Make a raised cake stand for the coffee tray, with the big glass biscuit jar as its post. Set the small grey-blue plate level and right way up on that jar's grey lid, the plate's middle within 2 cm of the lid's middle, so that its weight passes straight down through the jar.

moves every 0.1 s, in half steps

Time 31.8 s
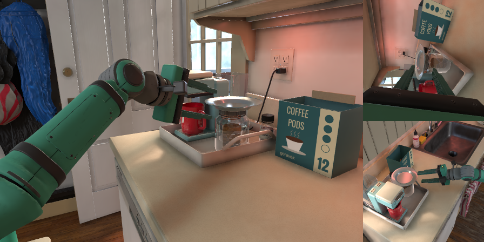C516 R517537423569531566478595479060e423552301

R447474450
R450478454
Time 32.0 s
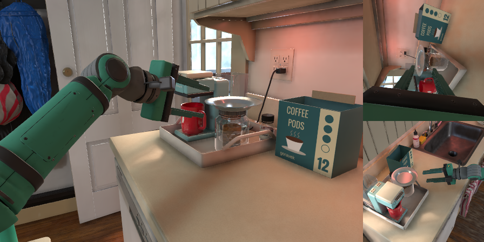C516 R511534417569531566477595479060e418552296

R461482464
R473488476
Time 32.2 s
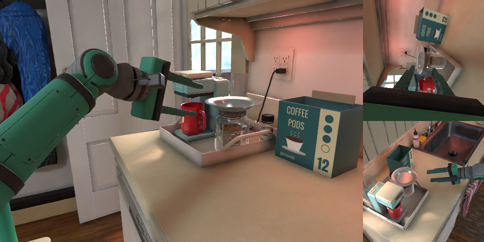C516 R507533414569531566477595479060e415552292

R486494488
hold
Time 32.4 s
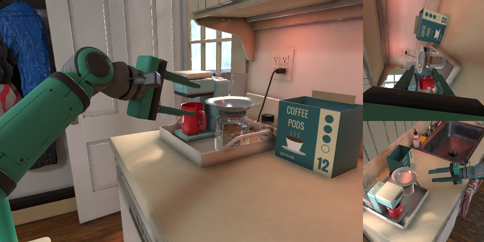C516 R506532413569531566477595479060e414552290

hold
hold
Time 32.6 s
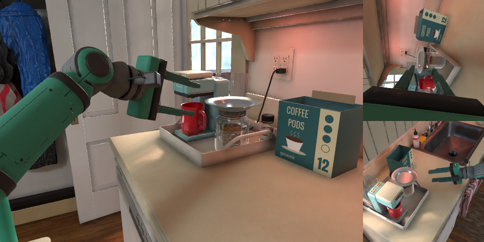C516 R506532413569531566477595479060e414551290

hold
hold
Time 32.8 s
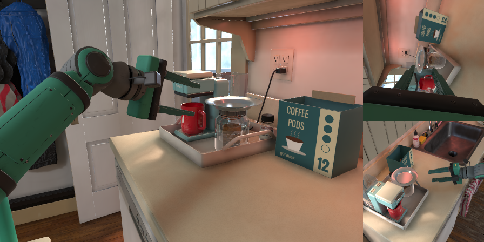C516 R506532413569531566477595479060e414551290

hold
hold
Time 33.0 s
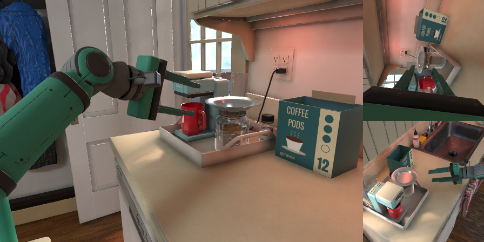C516 R506532413569531566477595479060e414551290

hold
hold
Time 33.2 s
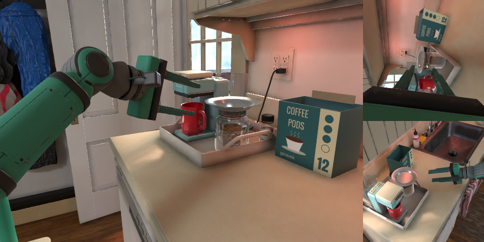C516 R506532413569531566477595479060e414551290

done
